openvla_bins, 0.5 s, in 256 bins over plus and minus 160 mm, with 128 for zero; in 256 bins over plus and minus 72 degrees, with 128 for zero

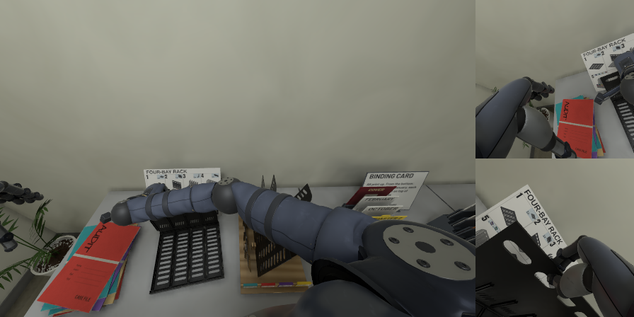R -315 175 681, 24 50 83, -24 -80 55, 0, tips 15 43 122, 24 54 125, 6 54 126, -10 43 56, -22 42 51. L -461 129 340, 0 73 68, 43 62 -66, 96, tips 15 12 123, 21 -106 124, 4 -106 125, -12 -107 122, -28 -104 102. Base. Head -26 43. Camera 1655, 0 -73 -68

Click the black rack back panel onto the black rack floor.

127 134 131 130 129 126 0 128 128 128 128 128 128 128 128 128 128 128 128 128 128 128 128 128 128 128 128 128 255 128 128 128 128 128 128 128 128 128 128 128 128 128 128 128 128 128 128 128 128
